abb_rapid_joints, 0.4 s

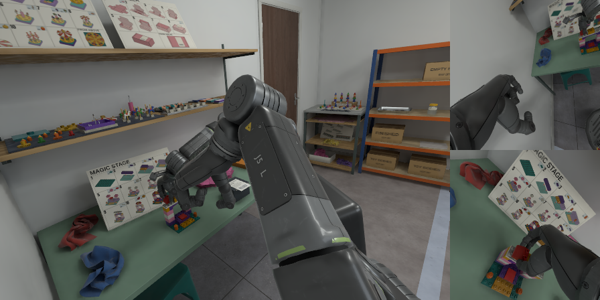R joints -16 129 30 114 81 -76 100, 505 -372 139, -1 0 -100, 64 -77 0, 26, tips 15 25 124, 23 66 125, 6 66 125, -10 43 56, -22 42 51. L joints 148 45 -66 108 113 -106 54, 339 150 402, 0 0 -100, -94 35 0, 28, tips 16 -17 106, 16 -77 107, 6 -44 74, -10 -40 66, -21 -39 60. Torso joints 150. Base. Camera 334 507 648, -12 -93 -34, -98 16 -9
T_ROB_R: MoveAbsJ [-16.2,128.9,30.0,114.2,81.4,-76.3,99.6], vmax, fine, tool0;
T_ROB_R: g_MoveTo 25.9;
T_ROB_R: Set_thumb [15.3,25.2,124.3];
T_ROB_R: Set_index [23.5,66.4,125.1];
T_ROB_R: Set_middle [6.2,65.8,125.1];
T_ROB_R: Set_ring [-10.4,42.8,55.8];
T_ROB_R: Set_little [-22.0,41.6,50.7];
T_ROB_L: MoveAbsJ [148.1,45.3,-65.7,108.3,113.1,-105.8,54.4], vmax, fine, tool0;
T_ROB_L: g_MoveTo 28.1;
T_ROB_L: Set_thumb [16.4,-17.2,106.4];
T_ROB_L: Set_index [16.3,-76.8,107.4];
T_ROB_L: Set_middle [6.0,-43.8,73.9];
T_ROB_L: Set_ring [-9.9,-40.4,65.9];
T_ROB_L: Set_little [-20.9,-38.9,59.5];
Set_torso [149.8];
Set_base [0.0,0.0,0.0];

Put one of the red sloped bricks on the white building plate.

T_ROB_R: MoveAbsJ [-16.3,128.5,29.8,114.0,81.3,-76.0,99.2], vmax, fine, tool0;
T_ROB_R: g_MoveTo 11.2;
T_ROB_R: Set_thumb [17.3,51.5,115.9];
T_ROB_R: Set_index [22.5,53.9,122.1];
T_ROB_R: Set_middle [5.6,53.5,119.9];
T_ROB_R: Set_ring [-10.6,43.1,55.6];
T_ROB_R: Set_little [-21.3,40.8,51.2];
T_ROB_L: g_MoveTo 27.8;
T_ROB_L: Set_thumb [16.3,-16.7,106.1];
T_ROB_L: Set_index [16.0,-77.4,107.2];
T_ROB_L: Set_middle [6.0,-43.8,74.0];
T_ROB_L: Set_little [-20.6,-38.9,59.6];
Set_base [-0.1,0.1,0.0];
